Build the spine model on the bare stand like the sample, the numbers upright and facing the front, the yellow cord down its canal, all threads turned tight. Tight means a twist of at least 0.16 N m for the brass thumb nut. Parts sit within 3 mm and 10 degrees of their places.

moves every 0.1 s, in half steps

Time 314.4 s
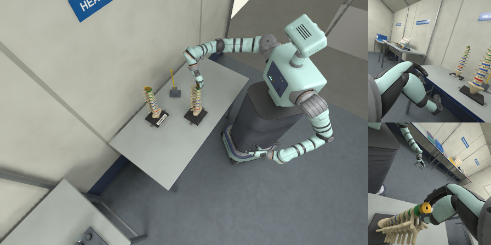C563 R513740436500600500540500408024t512518604i520555606m505555606e548723505 L594797353444539573582520553035t513493593i513428593m505463562e703772361

R501498502500504500500i500494500
R502498503500504500500i500494500
R502498503500512500500t501508499i500497499m500495499
R501498502501550502500t501514497i499495497m500492498e512518531
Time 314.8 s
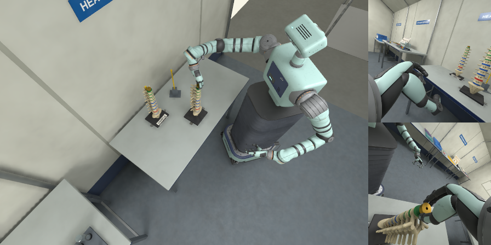C563 R513740436500600500535500406023t512519605i520553606m505556605e548723506 L594797353444539573582520553035t513493593i513428593m505463562e703772361

R501498502501592502500t502519495i498492496m500490497
R502498503500612500500t502518495i498491497
R502496503498614501500e514490549
R501496502498614501500
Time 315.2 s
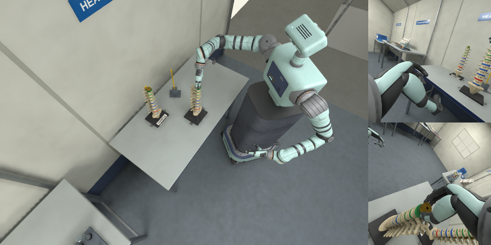C563 R513740436500600501460501408020t512522604i520553605m506554605e552724518 L594797353444539573582520553035t513493593i513428593m505463562e703772361

R503498501498616501500m499490496
R503496501500616500500
R503496501500616500500e480444458
R504496502500616500500
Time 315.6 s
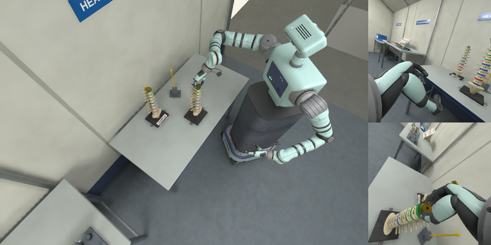C563 R513741436501600500408501462019t511522604i520553605m505554605e549713514 L593797353444539573582520553035t513493593i513428593m505463562e703772361

R504496502501608502500
R504496502501568502500
R504494502503524501500
hold
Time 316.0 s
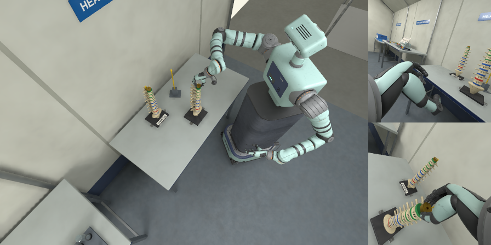C563 R512741436499600500403499524019t511522604i520553605m505555605e547703505 L593797353444539573582520553035t513493593i513428593m505463562e703772361

hold
R504496502t503512497i499493498m500492497
R504496502500498500500t501504499i500498499m500497499
R504496502500496500500t500499500i500501500m500501500
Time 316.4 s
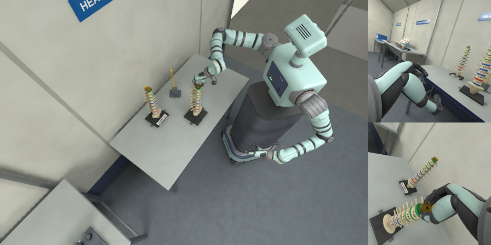C563 R512741436499600500403499524020t512522604i520553606m505555605e547703505 L594797353444539573582520553035t513493593i513428593m505463562e703772361

R503496501502488499500i500501500m500501500
R504498499501448497500t500498500i499501500m500502500
R504498499499406498500t500498500i500502500m500502500
R503498505500388500500
